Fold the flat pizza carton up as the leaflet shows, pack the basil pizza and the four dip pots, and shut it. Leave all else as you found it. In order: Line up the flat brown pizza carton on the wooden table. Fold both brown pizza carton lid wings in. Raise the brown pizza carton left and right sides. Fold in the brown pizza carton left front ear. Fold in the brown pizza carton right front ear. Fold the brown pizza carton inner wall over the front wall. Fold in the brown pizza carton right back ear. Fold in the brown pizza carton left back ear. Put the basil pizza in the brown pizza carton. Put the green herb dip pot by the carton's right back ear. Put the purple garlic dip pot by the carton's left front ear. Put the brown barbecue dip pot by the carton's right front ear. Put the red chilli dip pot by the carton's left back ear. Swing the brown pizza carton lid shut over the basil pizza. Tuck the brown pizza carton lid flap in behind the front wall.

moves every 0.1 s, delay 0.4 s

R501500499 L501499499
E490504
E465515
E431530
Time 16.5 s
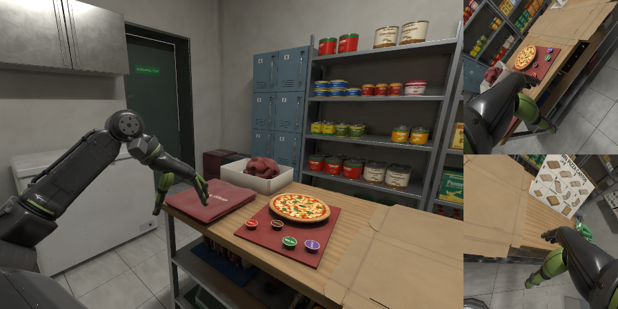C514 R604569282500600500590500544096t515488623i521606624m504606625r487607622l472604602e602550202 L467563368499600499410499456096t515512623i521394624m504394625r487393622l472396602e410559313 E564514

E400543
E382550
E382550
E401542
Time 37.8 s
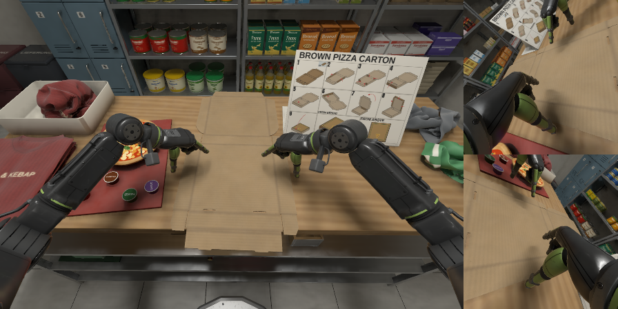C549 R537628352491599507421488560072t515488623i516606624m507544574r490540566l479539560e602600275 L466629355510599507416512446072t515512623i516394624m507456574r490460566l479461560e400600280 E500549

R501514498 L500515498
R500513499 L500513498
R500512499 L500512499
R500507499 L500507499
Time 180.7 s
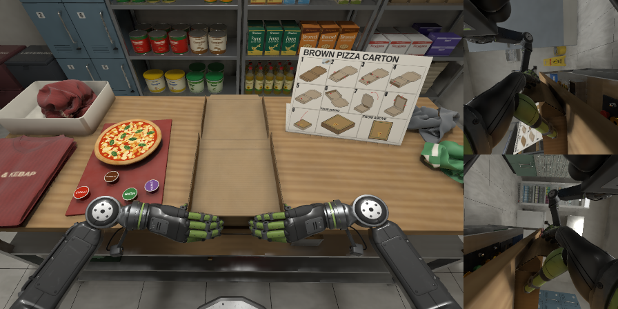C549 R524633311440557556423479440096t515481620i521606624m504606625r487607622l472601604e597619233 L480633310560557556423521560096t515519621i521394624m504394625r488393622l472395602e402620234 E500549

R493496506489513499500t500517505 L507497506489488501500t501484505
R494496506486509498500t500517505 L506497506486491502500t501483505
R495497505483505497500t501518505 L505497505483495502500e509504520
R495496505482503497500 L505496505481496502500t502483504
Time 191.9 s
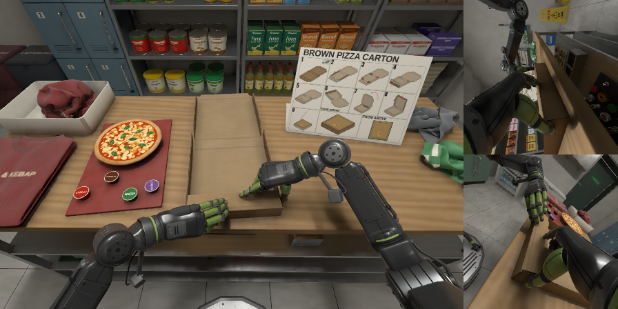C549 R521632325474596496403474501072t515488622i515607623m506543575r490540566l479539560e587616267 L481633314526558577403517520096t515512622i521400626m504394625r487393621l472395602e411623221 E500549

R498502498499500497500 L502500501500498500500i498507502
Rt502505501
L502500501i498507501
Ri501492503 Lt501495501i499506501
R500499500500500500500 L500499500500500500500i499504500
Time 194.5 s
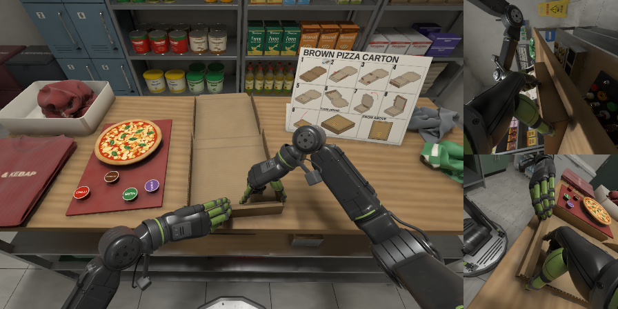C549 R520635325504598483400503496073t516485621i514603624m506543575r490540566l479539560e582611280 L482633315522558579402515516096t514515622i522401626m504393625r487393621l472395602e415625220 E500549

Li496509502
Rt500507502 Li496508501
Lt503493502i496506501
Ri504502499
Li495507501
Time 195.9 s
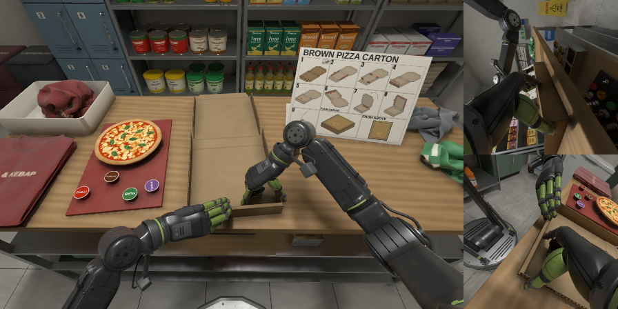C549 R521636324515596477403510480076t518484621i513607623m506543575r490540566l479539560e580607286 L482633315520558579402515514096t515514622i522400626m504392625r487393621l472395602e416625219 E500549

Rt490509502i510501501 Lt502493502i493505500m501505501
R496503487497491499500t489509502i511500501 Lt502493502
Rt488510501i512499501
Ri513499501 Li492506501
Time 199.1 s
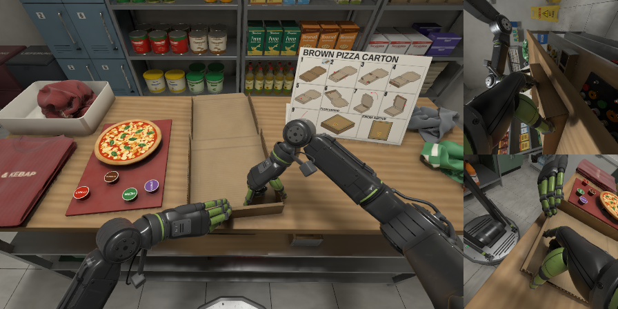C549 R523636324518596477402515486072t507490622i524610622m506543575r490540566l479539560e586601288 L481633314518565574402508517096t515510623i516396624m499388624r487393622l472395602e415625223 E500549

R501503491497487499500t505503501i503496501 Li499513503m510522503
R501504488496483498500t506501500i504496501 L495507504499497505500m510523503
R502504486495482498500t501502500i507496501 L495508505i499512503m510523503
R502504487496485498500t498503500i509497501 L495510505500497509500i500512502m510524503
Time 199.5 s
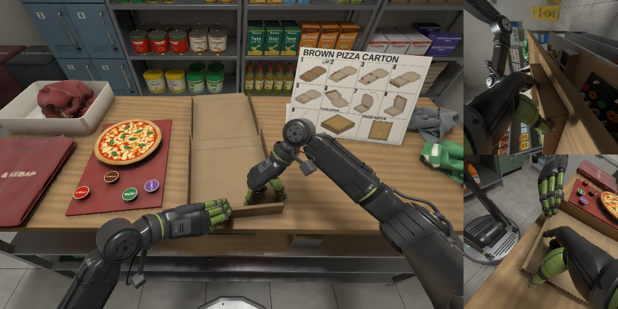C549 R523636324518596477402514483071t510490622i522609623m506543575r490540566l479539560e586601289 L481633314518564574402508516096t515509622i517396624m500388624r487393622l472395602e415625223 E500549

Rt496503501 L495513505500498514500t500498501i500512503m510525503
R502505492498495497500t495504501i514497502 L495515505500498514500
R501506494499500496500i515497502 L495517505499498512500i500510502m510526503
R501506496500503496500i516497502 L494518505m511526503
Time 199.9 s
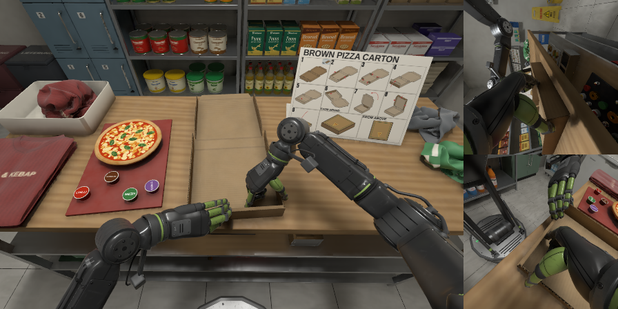C549 R523636323522595478406514467072t517489622i510608622m506543575r490540566l479539560e584600291 L481632314518564575402507517096t515509622i519398625m502389624r488393622l472395602e416625224 E500549

R500505498500504498500t498505501i516498501 Lt499497500m511526503
R501505498499502499500t501505502 Li499510502
Rt503504501i511499500 Lm512527503
R501504497t499505501 Li499510502
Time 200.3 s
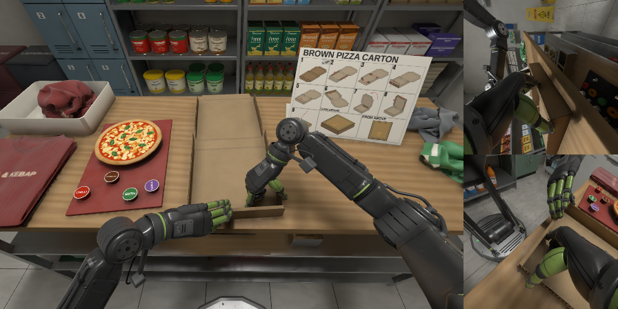C549 R523636323522595478405516474072t514488621i514607623m506543575r490540566l479539560e584600291 L482632314516563576402503518096t516511622i520401626m501392624r488393622l472395602e415626225 E500549

Li499509502
R501504496t501504502i509500500 Li499508502m512528503
Rt502504502 Li499507501m513528503
Rt499505501i508501499 Li499506501m513529503
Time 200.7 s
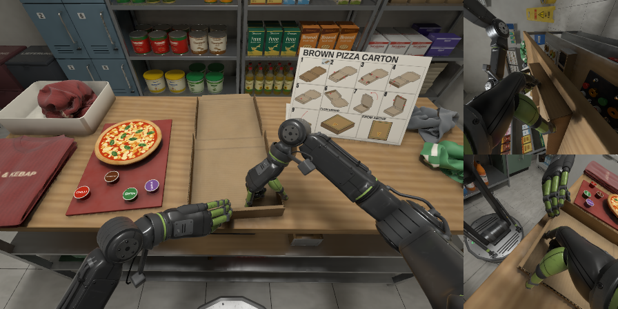C549 R523636324521595477404516478072t515488621i519606624m506543575r490540566l479539560e585601290 L482632314516563576402503518096t516511622i521401626m501392624r488393622l472395602e415626225 E500549

Rt497505501 Li499505501
Lt498497501
Rt500504501i507502499 Lm513530503
Rt499504501 Li500504500m514530502
Rt502504502i506502499 Li500503500
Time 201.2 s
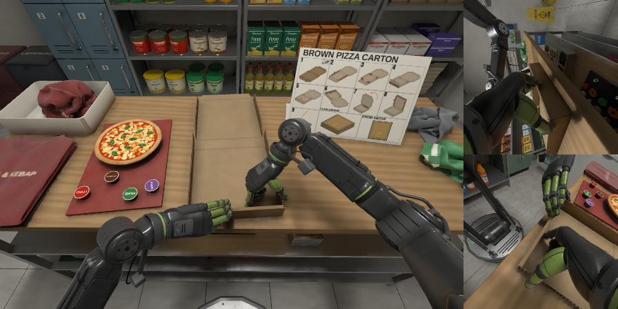C549 R523636324521595477404516478072t515488621i519607624m506543575r490540566l479539560e584601290 L482632314516563576402503519096t516511622i521402626m502392625r488393622l472395602e415626225 E500549

Rt498505502 Li500502500m514531501
Rt499504502i505503499 Li499504501
Rt500504501
Rt502504501i504503499 Lm513531501
Ri503503499 Lm513531501
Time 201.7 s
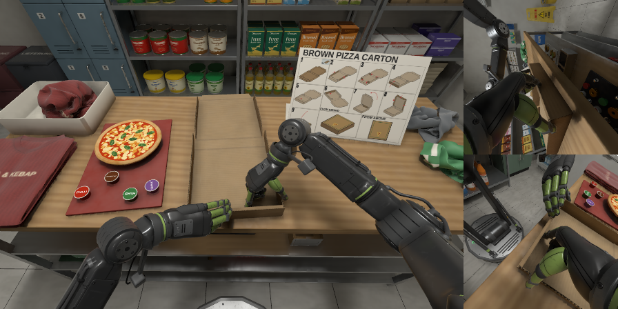C549 R523636324521595477404516478072t515488622i518607623m506543575r490540566l479539560e584601290 L482631314516563576402503518096t515511622i521403626m502392625r488393622l472395602e415626225 E500549

Rt498504501 Li499503500
Rt501503501i503502499 L493518506497498509500m513532501
R500503496t497504501i503502499 L492515505497498503500i499503501e503501499
R501502496498499501500 L491512504497499497500e497498494
R501502497498501501500t502503501 L491509503498500494500i498504501e492495492
R501502499499502501500t499504501i504502499 L491507502500500493500i498501499m507529499e492495492
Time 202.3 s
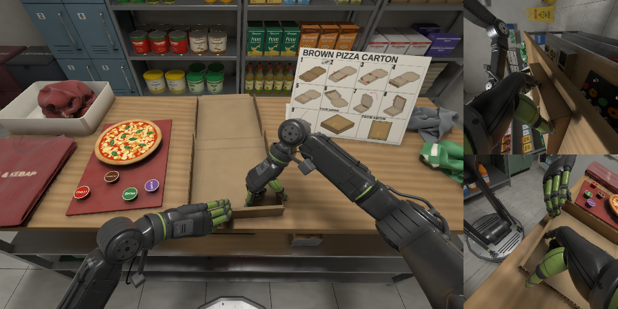C549 R523637323522595477404516477072t515489622i517608623m506543575r490540566l479539560e584601290 L482631314516563576402503518096t515511622i521403626m502393625r488393622l472395602e415626225 E500549

R501501501500506501500t499503501i504502499 L494505504i498491498m502522499e497498495
R502501503501509501500t497503500 L497503503500498501500t502498500i498487497m501516499
R502501502501506501500 Li498487497m499507500
Rt500502500 Lt502499500i499490497m497500500
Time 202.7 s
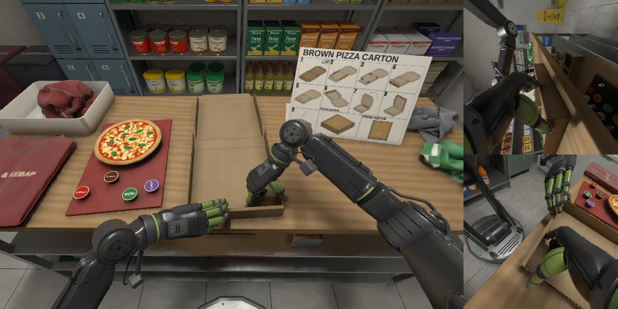C549 R523637323520595476403515479071t515489622i515608623m506543575r490540566l479539560e585601289 L480632313526562574403517520089t513510623i523409628m513404627r488393622l472395602e411623221 E500549

Rt503501500i501503498 Lt502499500m496497500
Rt499501500 Li499492497m496494500
Li498495498m497493500
Rt499501501i500503498 Lm497492500
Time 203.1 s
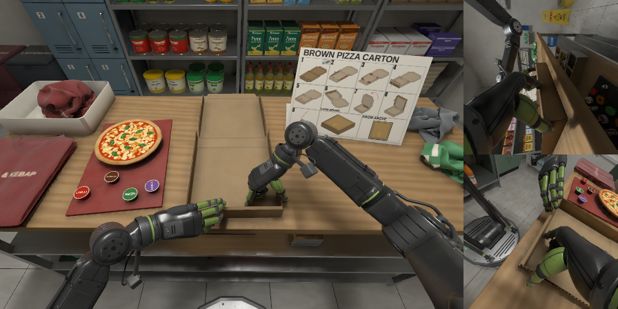C549 R523637324516596476402514489069t513491622i517607623m506543575r490540566l479539560e587602287 L480632314527561575404519520089t514509622i524403627m513408626r488393622l472395602e411623221 E500549

Rt498502501 Lm497493500
Rt499502501i500504498 Lm497494500
Rt502501500 Lm498496500
Rt499502500 Lm498497500
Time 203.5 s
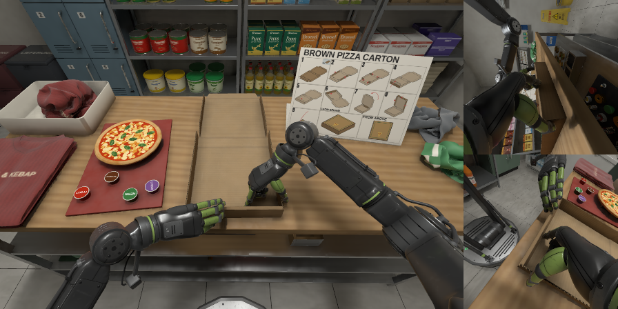C549 R524637324516596475402514489070t514491622i517607623m506543575r490540566l479539560e588602287 L479633314526561575404518519094t516509622i522398625m509401626r488393622l472395602e412623220 E500549

Rt499502500 Lt501499500m498499499
Rt498502500 Lm499501499
Rt500501501
Rt498502501
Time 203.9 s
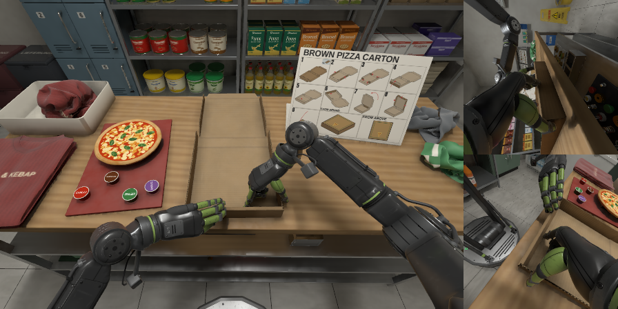C549 R523637323516596475402514489070t515491622i515607623m506543575r490540566l479539560e588602286 L479633314525561575403518519096t516509622i521398625m505393626r488393622l472395602e412623220 E500549

Rt499502501i501504498
Rt502502500
Rt498502500 Lt500499500
Rt499502500
Rt499501501 Lt499500500
R501498500500502502500t498502500 L497497501497502497500
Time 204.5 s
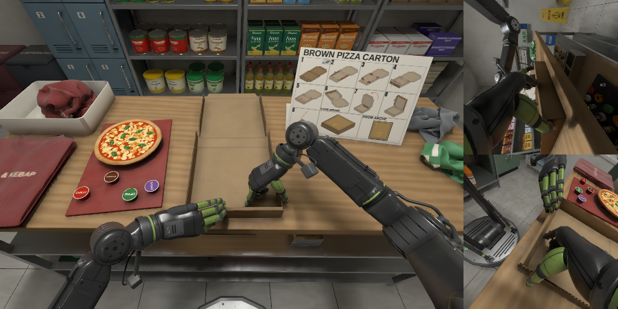C549 R524637323516596475402514489070t515490623i515607623m506543575r490540566l479539560e588602286 L479633314525561575403518518096t516509622i521398625m504394625r488393622l472395602e412623220 E500549

R502495501500506506500t502501501i501504498 L493493503491504493500
R502488501501506507500t497502500 L493485504487504494500t499500501
R502481500504503504500t499501500 L496478505485501499500t499503501
R503477499505502501500t502497500 L499475505484498502500
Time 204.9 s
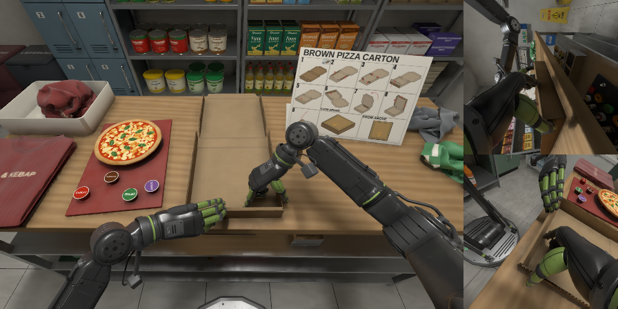C549 R524637323516596475402513489070t515490623i515608623m506543575r490540566l479539560e588602286 L479633314526562574403518519096t516509622i521398625m504394625r488393622l472395602e411623221 E500549

R505476500505502500500t503496500i500503498 L501476505483496503500t500502500
R509479502506503501500t503496500 L505480505485493502500
R513484504506505503500t499498500i499500500 L509486506488490499500
R516488505505507503500t498499500i500499500 L513491506490487497500
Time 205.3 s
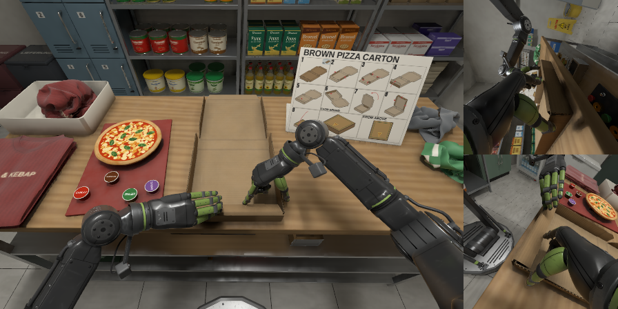C549 R524631324507597478400506496069t513492623i516608623m506543575r490540566l479539560e592601284 L477627316531573560405527517096t515511623i521397625m504394625r488393622l472395602e407622234 E500549

R518489507505509504500i500499500 L516493505491485497500e527511510
R519491508506509504500 L517495505491484496500
R520492508506509504500 L517496506491484496500
R519491508505509504500 L516496507492485496500
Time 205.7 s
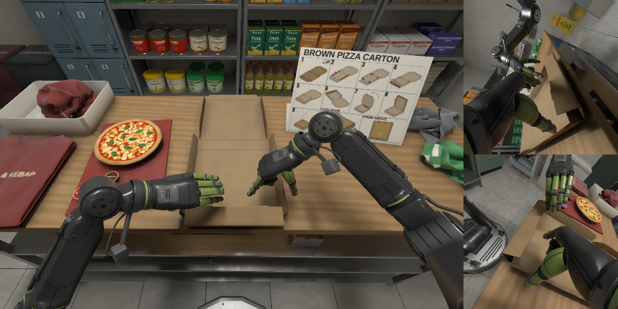C549 R528623326503599486400504503073t516488623i515607623m506543575r490540566l479539560e598599281 L479620318524585547404528500096t515512623i521397625m504394625r488393622l472395602e411624245 E500549

R518491508505509504500 L516495507492484496500
R518492508506509504500 L516496506492484496500
R519491508506509504500 L516496506492485496500e520501511
R519491507505509504500 L515495506492485496500e512498515
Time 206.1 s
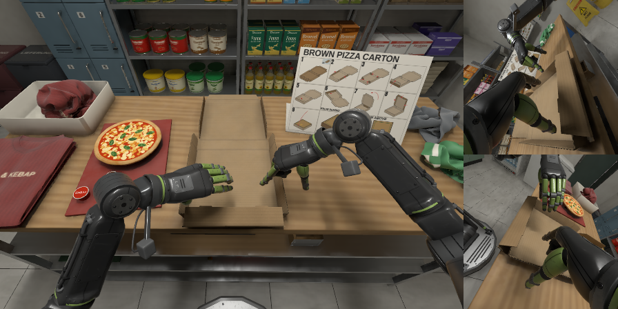C549 R536620330496600494401497516070t515488623i516602625m506543575r490540566l479539560e604598275 L486619321519590540408531474096t515512623i521397625m504394625r488393622l472395602e423628248 E500549

R518491507505509504500 L515495507492484497500e512498517
R517491508506509504500 L515496507492484496500e515498516
R518491508506509504500 L515496506492484496500e515497516
R518492508506509504500 L515496506492485496500e515495517
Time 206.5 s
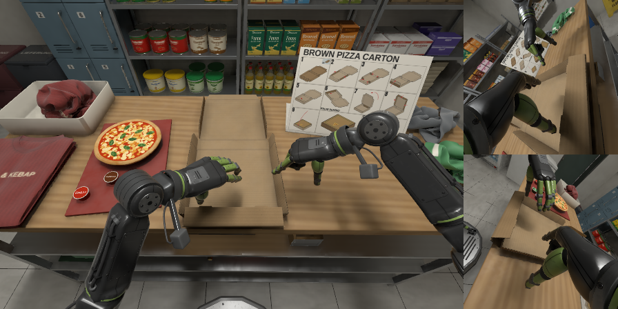C549 R544616334489599503405489529070t515488623i516602625m506543575r490540566l479539560e610596268 L493617324515593533419531450096t515512623i521397625m504394625r488393622l472395602e432628253 E500549

R518491508505509503500 L515495506492485496500e515494518
R512493505504507502500 L510497504494489497500e511496513
L504498501
R499499499
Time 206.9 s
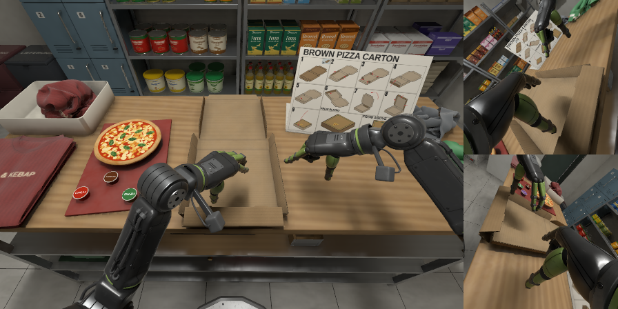C549 R552613338484598513410480540070t515488623i516602625m506543575r490540566l479539560e614595261 L499616326513596525435527429096t515512623i521397625m504394625r488393622l472395602e439627260 E500549

hold
R499499499
hold
hold
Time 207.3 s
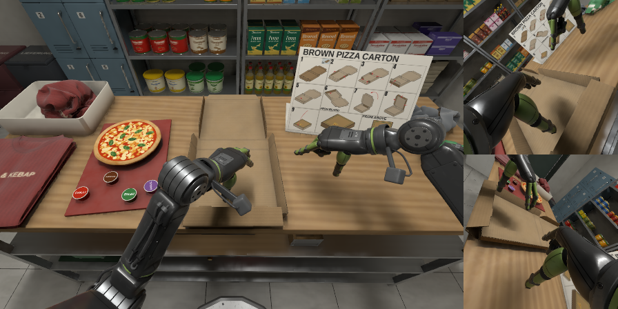C549 R556611340483597518415476546070t515488623i516602625m506543575r490540566l479539560e615595259 L503615328514597520446524419096t515512623i521397625m504394625r488393622l472395602e442626263 E500549

L498500499
hold
hold
hold
hold
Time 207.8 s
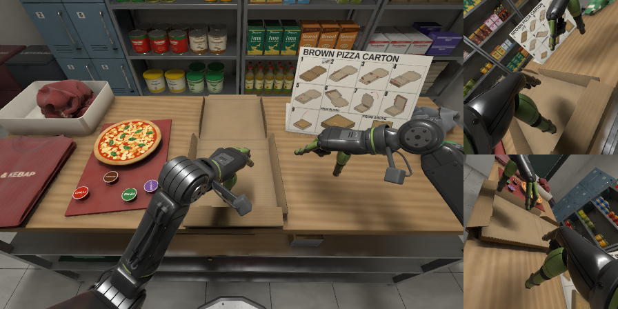C549 R556611340483597519414476546070t515488623i516602625m506543575r490540566l479539560e616595259 L503615328514597520446524420096t515512623i521397625m504394625r488393622l472395602e441626263 E500549

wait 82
R494500492503493500500 L491498496505506500500e478499498
R490502485507486499500 L484498492510512500500e460499492
R487503482508483499500 L479499490511514499500
R487503482508482499500 L479499490511515499500
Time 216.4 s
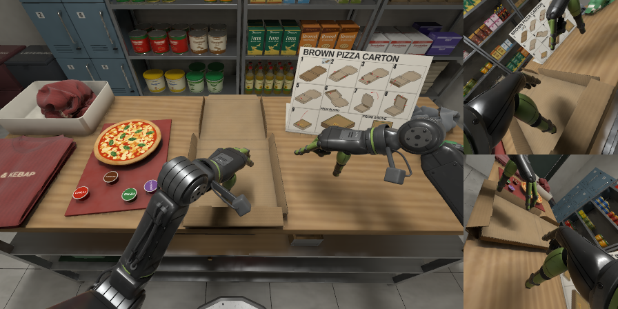C549 R556611340483597519414476546070t515488623i516602625m506543575r490540566l479539560e616595259 L503615328514597520446524420096t515512623i521396625m504394625r488393622l472395602e441626263 E500549

R487503482508482499500 L480498490512515500500
R488503483508483499500 L481498491512515500500
R488503483508483499500 L481499491511515499500
R488503483508483499500 L480499491511515499500
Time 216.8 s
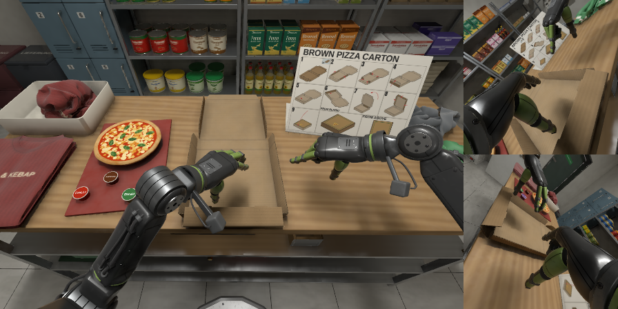C549 R552612334479595525406474522070t515488623i516602625m506543575r490540566l479539560e616596256 L496615325519593531432535436096t515512623i521396625m504394625r488393622l472395602e424625258 E500549

R488503482507483499500 L480499491511514499500
R488503482507482499500 L480499491511514499500
R488503483508482499500 L480499491511515499500
R488503484508483499500 L480499492512515500500
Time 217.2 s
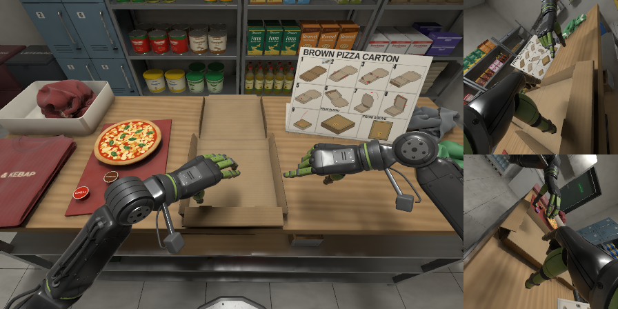C549 R547614327474592530404474495070t515488623i516602625m506543575r490540566l479539560e615598255 L489614322528587541420545460096t515512623i521396625m504394625r488393622l472395602e405619251 E500549

R488504483508483499500 L480500492512515500500
R489504483508483499500 L481500492511515500500e472468492
R489503483508483499500 L481499492511514500500
R489503483508483499500 L481499492511514499500
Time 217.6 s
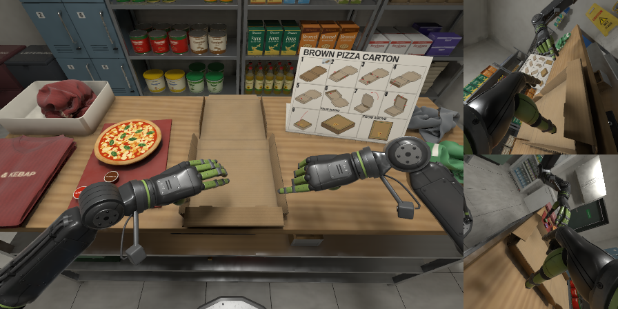C549 R541616321467588533408478467070t515488623i516602625m506543575r490540566l479539560e614600255 L481614319538579548414550486096t515512623i521396625m504394625r488393622l472395602e387606246 E500549

R489503483508483499500 L481499492511515499500
R490503485507484499500 L483499492511515500500
R493501491504490500500 L490498494507510500500
R497500497501496500500
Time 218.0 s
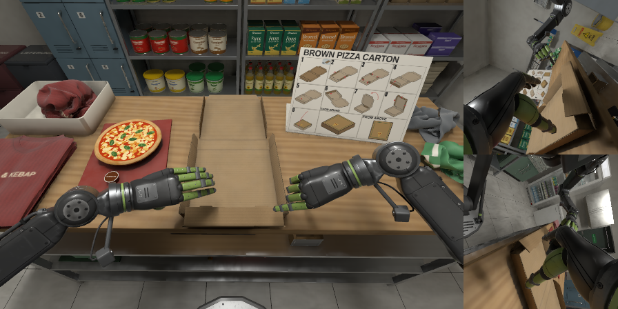C549 R536618313460585534419485443070t515488623i516602625m506543575r490540566l479539560e613601255 L473614315549571551415550513096t515512623i521396625m504394625r488393622l472395602e379596241 E500549

hold
L501500500500500500500
R501499499
L500499499
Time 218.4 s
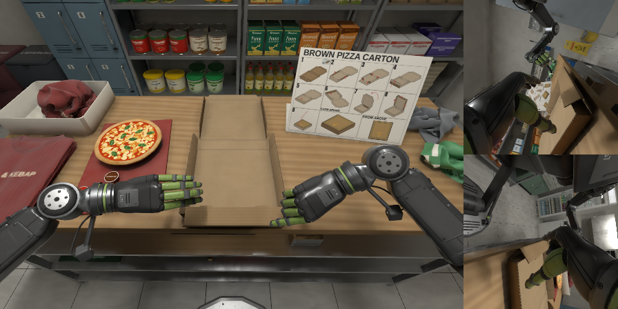C549 R533618310455583533429490430070t515488623i516602625m506543575r490540566l479539560e611602257 L468613314557565551418549530096t515512623i521396625m504394625r488393622l472395602e379598238 E500549

hold
hold
hold
L501499499
hold
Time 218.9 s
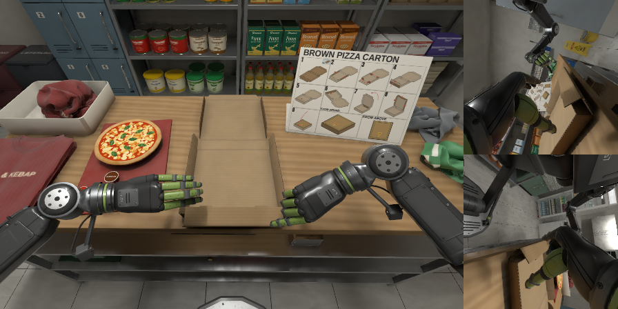C549 R533618309455583533429490430070t515488623i516602625m506543575r490540566l479539560e611602257 L468613314557565551418549530096t515512623i521396625m504394625r488393622l472395602e379598238 E500549

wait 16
R500501499 L500501499
R500512500 L500512499
R500523500 L500523499e506508496
R501529499 L500529500
R501528499 L501528500
